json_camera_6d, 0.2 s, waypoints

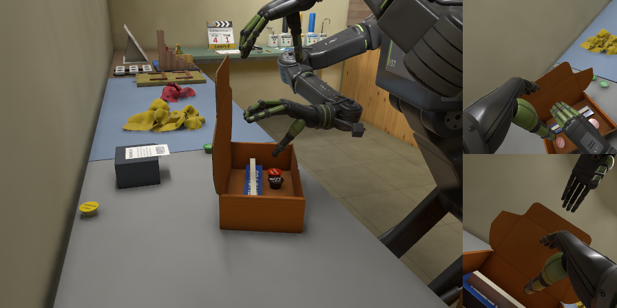R 76 -43 807, -79 61 6, -56 -69 -46, 96, tips 15 -11 123, 21 104 125, 4 105 125, -13 105 122, -28 103 103. L 87 -212 732, -8 87 50, 99 13 -7, 96, tips 15 11 124, 21 -103 125, 4 -104 126, -13 -104 122, -28 -103 103. Base. Camera 454, 0 -91 -41
{"right": {"position": [0.076, -0.043, 0.807], "rotation": [0.241, 0.402, -0.884, -0.561, -0.685, -0.464], "gripper": 0.096, "thumb": [0.015, -0.011, 0.123], "index": [0.021, 0.104, 0.125], "middle": [0.004, 0.105, 0.125], "ring": [-0.013, 0.105, 0.122], "little": [-0.028, 0.103, 0.103]}, "left": {"position": [0.087, -0.212, 0.732], "rotation": [0.124, -0.484, 0.866, 0.989, 0.131, -0.069], "gripper": 0.096, "thumb": [0.015, 0.011, 0.124], "index": [0.021, -0.103, 0.125], "middle": [0.004, -0.104, 0.126], "ring": [-0.013, -0.104, 0.122], "little": [-0.028, -0.103, 0.103]}, "base": [0.000, 0.000, 0.000]}

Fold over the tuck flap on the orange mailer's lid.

{"right": {"position": [0.071, -0.042, 0.801], "rotation": [0.251, 0.396, -0.883, -0.539, -0.701, -0.467], "gripper": 0.096, "thumb": [0.015, -0.011, 0.124], "index": [0.021, 0.102, 0.125], "middle": [0.004, 0.105, 0.125], "ring": [-0.013, 0.105, 0.122], "little": [-0.028, 0.103, 0.103]}, "left": {"position": [0.043, -0.224, 0.740], "rotation": [0.062, -0.418, 0.906, 0.998, 0.034, -0.052], "gripper": 0.096, "thumb": [0.015, 0.011, 0.124], "index": [0.021, -0.104, 0.126], "middle": [0.004, -0.104, 0.126], "ring": [-0.013, -0.105, 0.122], "little": [-0.028, -0.103, 0.103]}, "base": [0.000, 0.000, -0.001]}
